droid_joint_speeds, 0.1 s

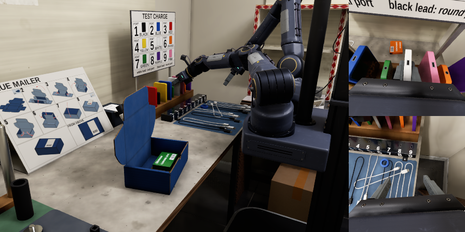R joints 11 12 -28 120 44 24 -94, 419 -381 130, 51 14 -85, 26 -97 0, 84. L joints -63 99 -72 43 22 34 52, 675 -218 116, 82 3 -58, 3 -100 0, 14. Torso joints 470. Base. Camera -110 1140 469, 47 -82 -33, -87 -50 1

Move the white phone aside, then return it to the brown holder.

[0.00, 0.00, 0.00, 0.00, 0.01, 0.00, -0.01, 0.24, -0.01, -0.08, 0.01, 0.00, -0.01, 0.05, -0.05, 1.00, 0.001, 0.000, 0.000, 0.00]
